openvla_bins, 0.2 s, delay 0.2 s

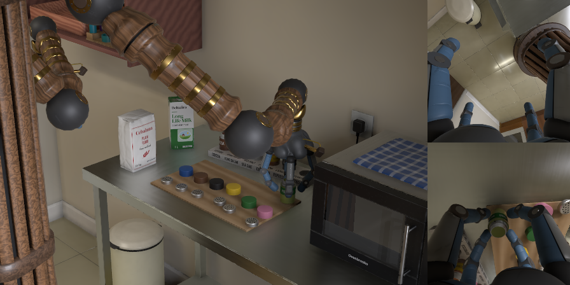R 214 125 2038, 0 92 40, -100 -3 5, 54, tips 0 -37 179, 37 0 179, 0 37 179, -37 0 179. L -515 -82 2244, 0 92 40, 86 21 -47, 195, tips 0 110 179, 110 0 179, 0 -110 179, -110 0 179. Camera 988, 0 -92 -40

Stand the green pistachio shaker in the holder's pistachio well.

128 128 128 128 128 128 55 128 130 128 126 128 128 128 126 128 130 128 128 128 128 128 128 128 128 255 128 128 128 128 128 128 128 128 128 128 128 128
